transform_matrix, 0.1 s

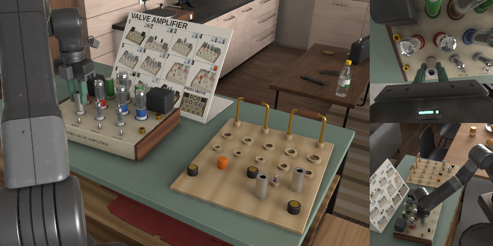R 9 601 104, 0 0 -100, 85 -52 0, 27. Base. Camera 233 -451 610, 7 87 -49, 100 -8 1
matrix: 0.524 0.852 0.003 0.009 0.852 -0.524 -0.003 0.601 -0.001 0.004 -1.000 0.104; gripper: 0.027
base: 0.000 0.000 0.000

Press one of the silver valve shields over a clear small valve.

matrix: 0.524 0.852 0.003 0.009 0.852 -0.524 -0.002 0.601 0.000 0.004 -1.000 0.098; gripper: 0.000
